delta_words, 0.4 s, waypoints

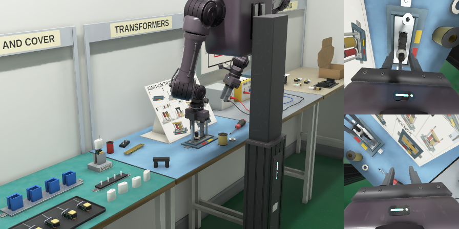R 262 612 2298, -41 91 -10, -22 0 97, 40. L 109 725 2067, 0 100 0, 79 0 -61, 42. Base. Camera 774, 0 29 96, 100 1 0

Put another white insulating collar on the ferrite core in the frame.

R right 0 L right 28 up 48 away 4 tipaway 0 open 11 B500500500
